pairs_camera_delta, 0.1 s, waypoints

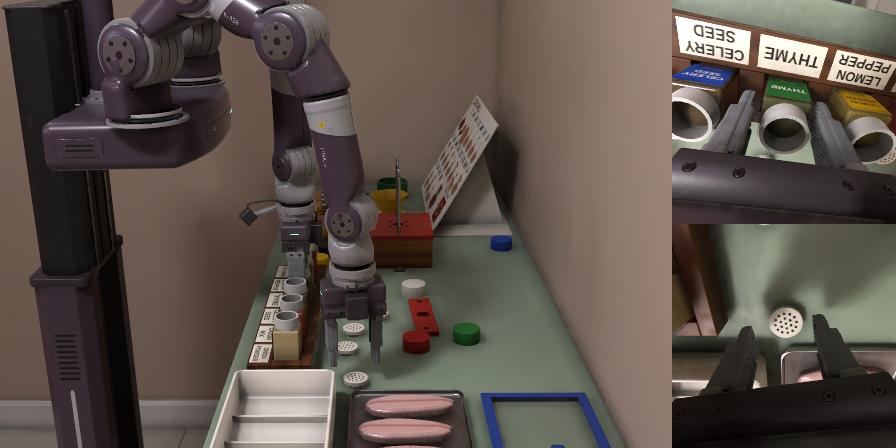R 28 203 1321, 2 95 31, 99 -6 12, 56. L -68 105 1560, 2 95 31, 4 -32 95, 56. Base. Camera 649, -3 -95 -31

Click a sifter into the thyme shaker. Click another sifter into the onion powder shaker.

R: position x=+0 y=+0 z=+1 | L: position x=-1 y=-24 z=-8 rotation rx=-0.1 ry=+0.5 rz=+0.1 | base forward=-1 left=-1 turn_left=+0.0
